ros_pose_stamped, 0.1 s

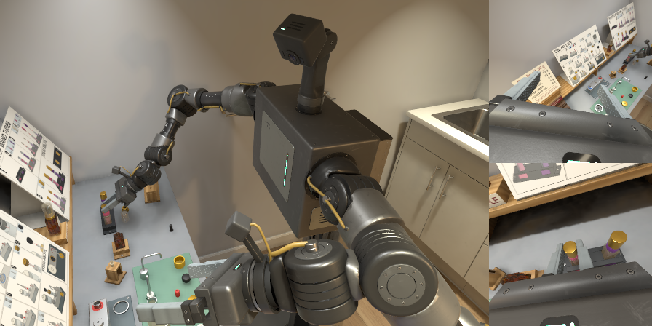R 631 -379 100, 83 5 -56, 7 -100 0, 23. L 450 411 558, 77 -49 -42, -63 -69 -36, 110. Base. Camera 464 736 978, -27 -79 -55, -95 30 3
right_pose: {position: {x: 0.6313, y: -0.3786, z: 0.1004}, orientation: {x: -0.883, y: -0.030, z: -0.468, w: 0.014}}
right_gripper: {position: 0.0231}
left_pose: {position: {x: 0.4503, y: 0.4112, z: 0.5581}, orientation: {x: 0.744, y: -0.393, z: 0.538, w: 0.042}}
left_gripper: {position: 0.1100}
base: {forward: 0.0000, left: 0.0000, turn_left: 0.000}

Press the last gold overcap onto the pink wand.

right_pose: {position: {x: 0.6329, y: -0.3796, z: 0.0994}, orientation: {x: -0.887, y: -0.030, z: -0.461, w: 0.015}}
right_gripper: {position: 0.0002}
left_pose: {position: {x: 0.4530, y: 0.4100, z: 0.5578}, orientation: {x: 0.745, y: -0.394, z: 0.537, w: 0.042}}
base: {forward: 0.0002, left: 0.0000, turn_left: 0.000}
